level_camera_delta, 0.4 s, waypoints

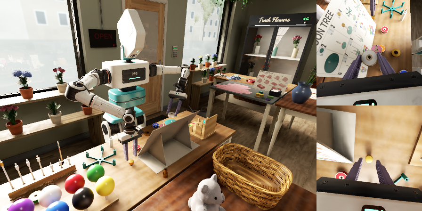R -139 666 818, 0 100 0, -75 0 -66, 48. L 117 530 1131, -31 79 -53, -87 0 50, 54. Base. Camera 733, 1 38 92, 100 -3 0

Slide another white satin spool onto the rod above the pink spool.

R500500500 L442507470500514500494 B500500500
